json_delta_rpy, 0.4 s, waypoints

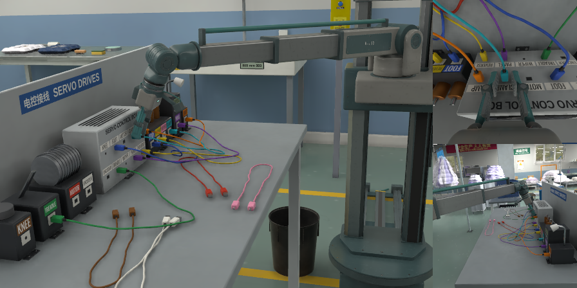R 752 -711 122, 0 -37 -93, 100 0 0, 26. Base. Camera 2114 -59 537, -91 -28 -30, -28 96 -4

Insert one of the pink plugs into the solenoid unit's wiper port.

{"arm": {"position": {"x": 28.2, "y": 74.3, "z": 23.6}, "rotation": {"roll": 0.0, "pitch": 0.0, "yaw": 8.6}}}
